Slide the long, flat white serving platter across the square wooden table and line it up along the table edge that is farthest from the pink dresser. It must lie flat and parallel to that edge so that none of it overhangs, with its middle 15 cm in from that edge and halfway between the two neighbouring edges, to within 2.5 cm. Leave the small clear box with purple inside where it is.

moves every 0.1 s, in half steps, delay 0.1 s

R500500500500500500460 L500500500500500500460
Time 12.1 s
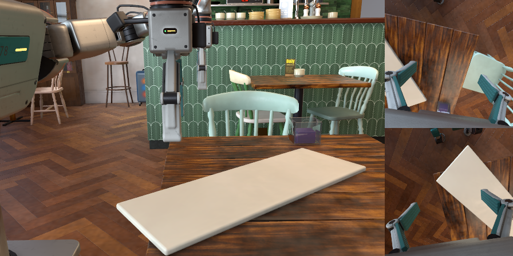C515 R493537384500600500499500600144e464478304 L507538513500600500499500600144e445495565

R499502504500500500460 L506502493500500500460
R497504512500500500460 L513504481499502498460
R493512527 L530510454497504495460
R487520544500500500460 L549516424496506491460
R483526558500500500460 L563522399495508488460
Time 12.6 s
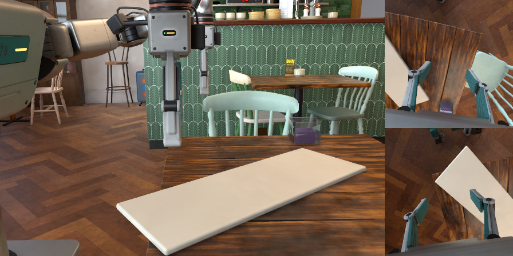C515 R492538387500600500500500600090e466478307 L511539508502600499501501600064e449496562

R481532565500500500460 L573526385493508486460
R483534568500500500460 L577528377492508483460
R480536569500500500460 L579530376492508483464
R481538567502500500463 L580530374490510481500e566544420
R481540567 L579534376490510481500e561548416
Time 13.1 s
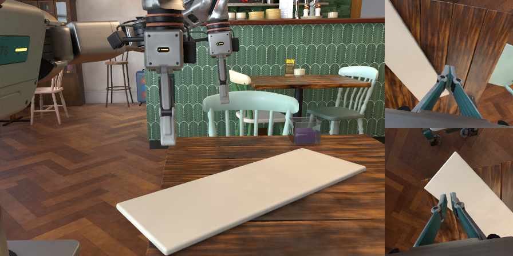C515 R489545400500600499499501600000e472481318 L526545484511599494507505600000e463501547

R481542565 L579536376490510481500e558550412
R481542565 L579536376492510483500e551546408
R482544563 L579538376492508483500
R482548563 L579540376490508481500
R482550561 L577544377490508481500
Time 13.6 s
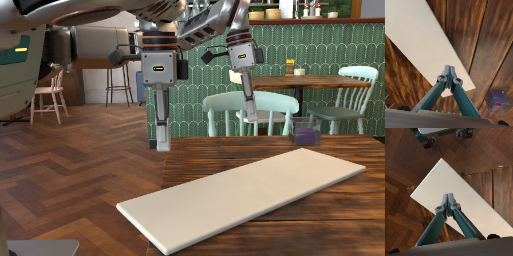C515 R485553413500600500499500600000e477487330 L541552459520597488514510598000e474510528

R483552560 L576546379490510481500
R483554558 L576550379492510482500
R484556556 L576554381492510482500
R487558552 L575558383492508482500
R488560548 L573562386490508481500
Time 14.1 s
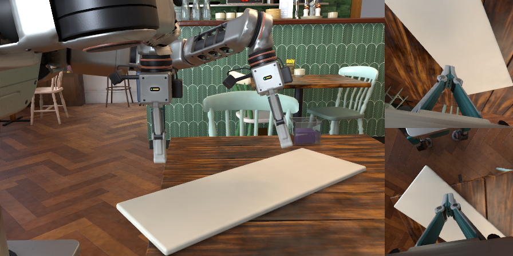C515 R482565425500600500500500600000e480493341 L556562435529594481522513597000e479517506

R487558542e507544539 L565560399492508482500
R489550534e506540534 L555556415494506484500
R492538525e504532526 L543544437495506486500
R496528517 L530532456
R498516510 L519518476498502493500
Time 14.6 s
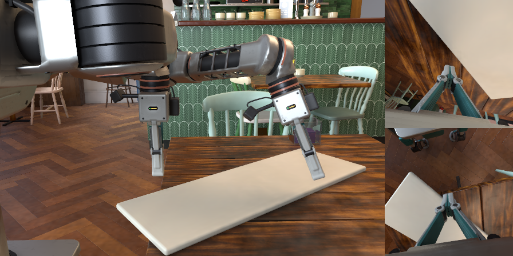C515 R480574432500600500499500600000e481500348 L566573418536590475528515595000e479522488

L509510488
R500504502
hold
hold
hold
R500514502 L499514504
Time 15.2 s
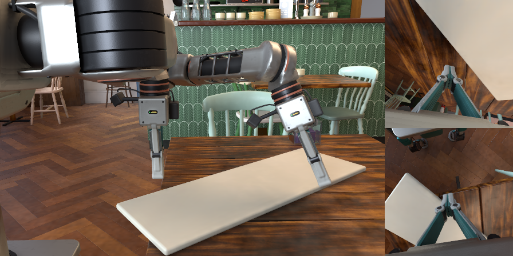C515 R480575433500600500499500600000e481501348 L568574416537589475528515595000e479522486

R500528502 L499530504
R500538500 L499540506
R503536497 L499540506
R506526491 L496526509
R508516485 L490516516
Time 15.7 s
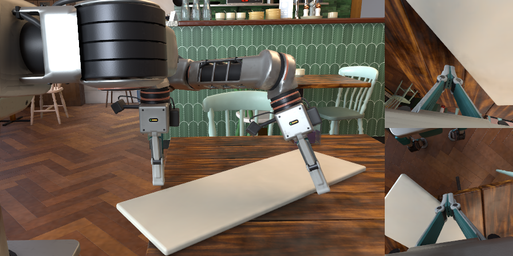C515 R480581432500600500499500600000e481505348 L567580417537589475528515595000e478526487

R507508481 L488508524
R504502476 L488504532
R497500470 L486502548502500500500
R494498466 L483502566504500501500
R496500460 L478502579506498501500
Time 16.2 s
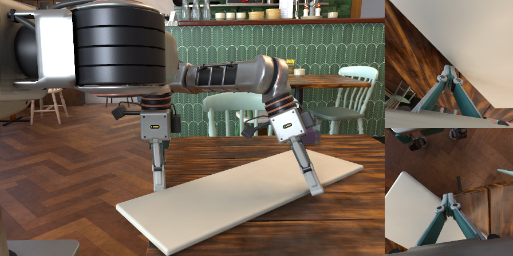C515 R480582428500600501499499600000e481505344 L565581423538589475528514595000e477529497

R500500459 L475504582506498501500e489506584
R504500460 L471504581506498501500
R509500463 L469504581506500501500
R513500466 L466504582506500501500
R516500469 L465506580506500501500
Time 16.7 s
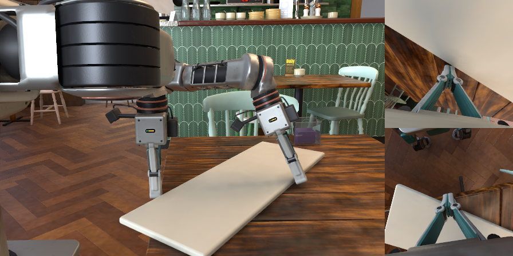C515 R480582421500600501499499600000e480504336 L561581439539590479528511596000e475530513

R520500470 L461506579506498501500
R523500473 L460506576
R529500476 L458506576505498503500
R532500479 L456506575505500503500
R533500484 L457506572505500503500
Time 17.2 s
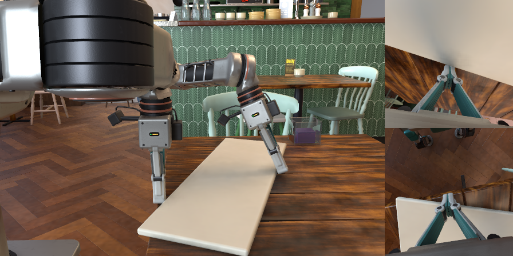C515 R482582415499600501499499600000e479504332 L554581453539590482527508596000e471531526

R534500488 L460506566506500501500
R531500491 L465506555
R528500495 L470506544503500503500
R521500497e500504500 L477506531503500503500
R517500498e500504500 L484506521
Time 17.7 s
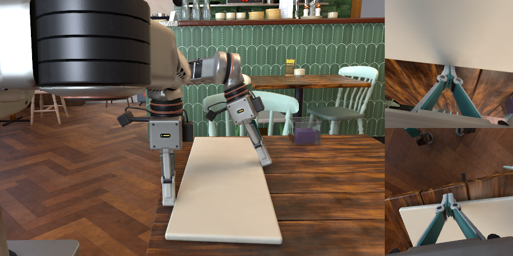C515 R488582413499600500500500600000e479503330 L547581466540591485526505596000e464531539

Re500504502 L491506512
L494506507501500502500
hold
R506500501
hold
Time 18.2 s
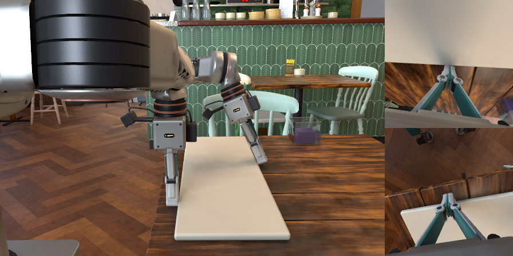C515 R489582413499600500500500600000e479504330 L546581468539591485526504596000e463531540

hold
R498494501 L504502501
R492486500 L512494501
R485460500 L515468500
R485434500500500500540 L513434499500500500540
R489404501500500500540 L499402498500500500540
R494386500498500500540 L484386500500500500540
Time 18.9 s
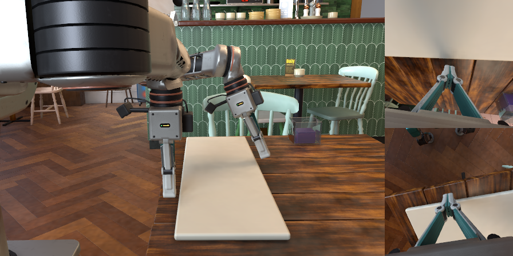C515 R487573413500600501500499600000e479498329 L547573468539591486526504596007e465526539

R498384501498500500540 L469382500500500500540
R498390501500500500540 L459390500500500500540
R498412501500500502540e492452500 L457412499500500502540
R500434500500500502540 L463436501501500502540
R500462500500500502540 L475464500501500502540
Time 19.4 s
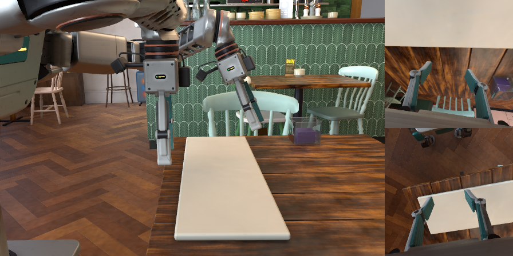C515 R487553413500600500500500600094e477486329 L540552468539591485526504596100e465515543

R500482500500500500540 L487482501502500500540
R500494500500500500537 L496494501500500500531
L500498500
hold
hold
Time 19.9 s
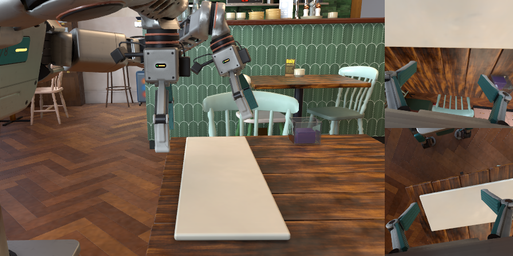C515 R487550413500600500500500600144e476484329 L539550469539591486526504596144e465514543

hold
hold
hold
hold
hold
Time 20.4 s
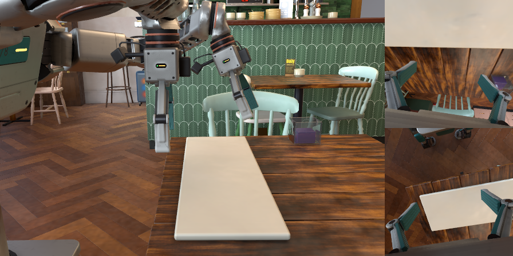C515 R487550413500600500500500600144e476484329 L539550468539591486526504596144e465514543

hold
hold
hold
hold
hold
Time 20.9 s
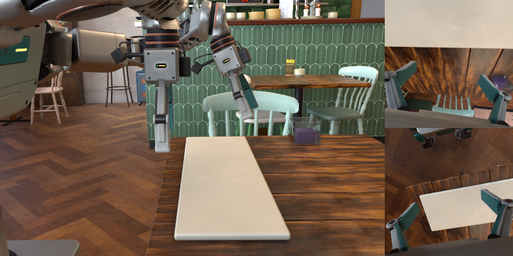C515 R487550413500600500500500600144e476484329 L539550468539591486526504596144e465514543

done
